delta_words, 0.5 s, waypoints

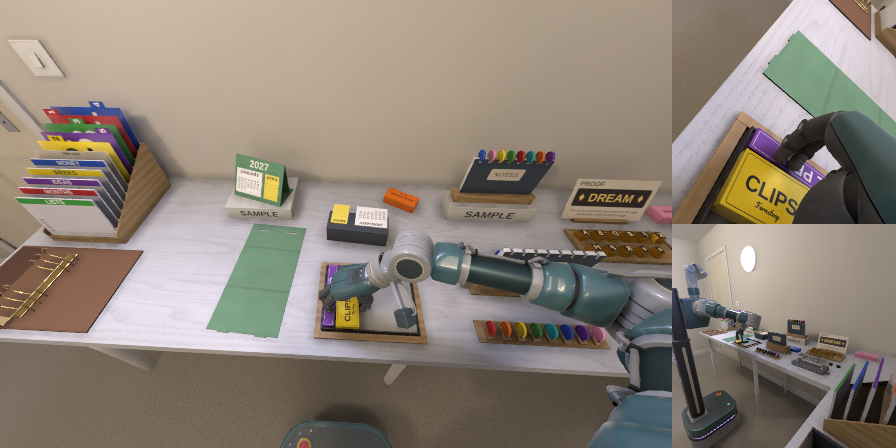R 24 554 241, -1 100 0, -100 -1 6, 58, tips 15 10 124, 24 83 125, 7 83 125, -10 43 56, -22 42 51. Base. Camera 594, 0 74 67, 100 0 0

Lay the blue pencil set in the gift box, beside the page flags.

R right 62 up 27 away 38 tipaway 0 open 4t500498500i500503500m500502500r500498507l501497508 B500500500
